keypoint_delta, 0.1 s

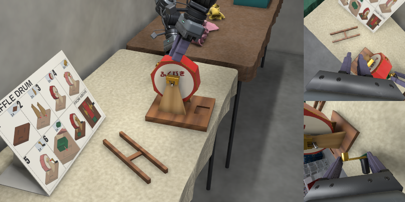R 96 715 1377, 6 78 -62, -45 58 68, 76. L 73 501 1038, -40 91 -12, -23 3 97, 22. Base. Camera 814, 0 54 84, 100 0 0

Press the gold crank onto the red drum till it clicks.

R485508478543463500559479463 L490545494519503516513511560 B500500500
